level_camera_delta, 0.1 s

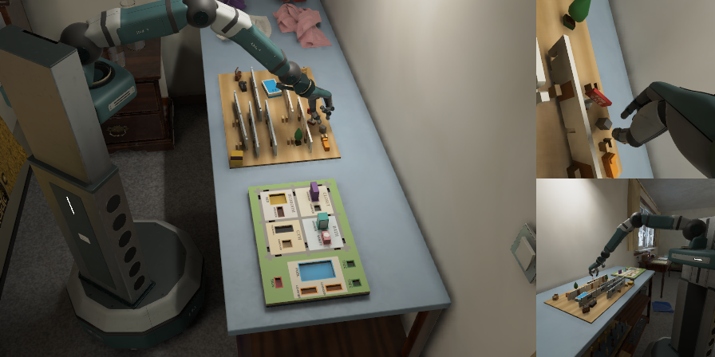R 198 1142 1384, 21 93 -29, 81 0 59, 11, tips 15 28 124, 15 66 125, 6 43 74. Base. Camera 1214, 0 72 69, 100 0 0

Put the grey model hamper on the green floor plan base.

R500501500499497498499t500501500i500500500m500500500 B500500500
